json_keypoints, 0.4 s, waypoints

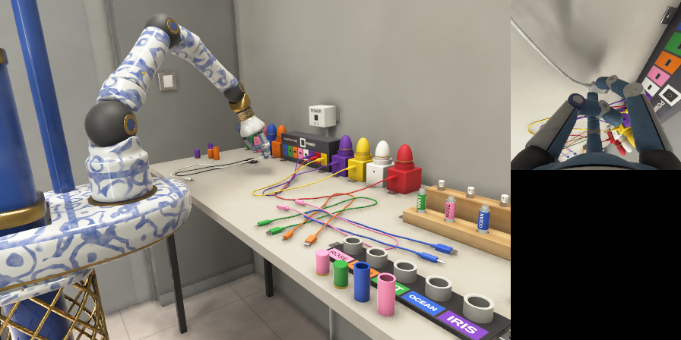R 593 217 65, 33 -15 -93, 85 -38 36, 20, tips 0 28 103, 13 1 145, -13 1 145. Base. Camera -71 -895 360, 47 84 -26, 86 -50 -7
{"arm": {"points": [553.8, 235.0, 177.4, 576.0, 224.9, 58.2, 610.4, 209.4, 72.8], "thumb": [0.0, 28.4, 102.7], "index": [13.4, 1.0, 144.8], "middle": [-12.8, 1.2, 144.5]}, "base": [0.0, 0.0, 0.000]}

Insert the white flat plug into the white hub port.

{"arm": {"points": [624.7, 187.8, 168.1, 658.6, 184.5, 52.3, 682.3, 182.1, 62.2], "thumb": [0.0, 27.4, 101.9], "index": [-5.1, -0.6, 135.3], "middle": [4.8, 0.3, 135.7]}, "base": [0.0, -0.1, 0.000]}
